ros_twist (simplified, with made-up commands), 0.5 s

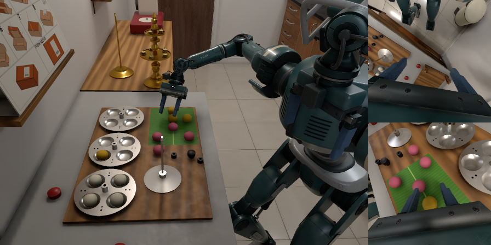R 346 -467 68, 49 47 -73, 69 -72 0, 52. L 308 170 391, 0 0 -100, 0 100 0, 110. Base. Camera 740 453 729, -37 -72 -58, -90 44 3

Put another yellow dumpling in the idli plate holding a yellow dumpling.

right_twist: {linear: {x: -0.047, y: -0.014, z: -0.001}, angular: {x: -0.01, y: 0.00, z: 0.02}}
right_gripper: {position: 0.052}
left_twist: {linear: {x: 0.000, y: 0.000, z: 0.000}, angular: {x: 0.00, y: 0.00, z: 0.00}}
left_gripper: {position: 0.110}
cmd_vel: {linear: {x: 0.000, y: 0.000}, angular: {z: 0.000}}
